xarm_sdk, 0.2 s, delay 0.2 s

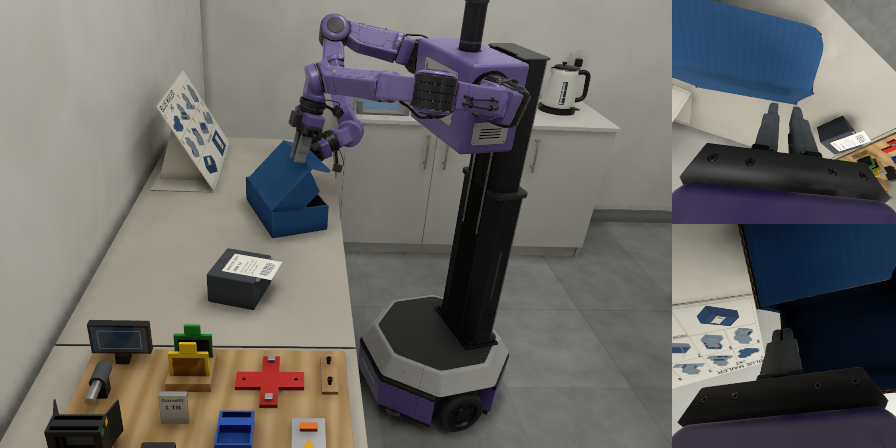R 531 -114 118, 94 9 -34, -8 100 2, 2. L 553 79 211, 25 4 -97, -12 99 1, 18. Base. Camera 920 1481 793, -29 -83 -47, -95 30 6
right.set_servo_cartesian([531.2, -114.0, 118.1, 176.4, 69.9, -178.5])
right.set_gripper_position(15)
left.set_servo_cartesian([553.1, 79.5, 210.8, 179.6, 14.4, -173.0])
left.set_gripper_position(160)
base.move(0.0, 0.0, 0.0)

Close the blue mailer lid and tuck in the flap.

right.set_servo_cartesian([531.8, -114.2, 118.0, 176.0, 70.1, -179.0])
right.set_gripper_position(0)
left.set_servo_cartesian([587.5, 9.7, 174.2, 180.1, 0.8, -173.3])
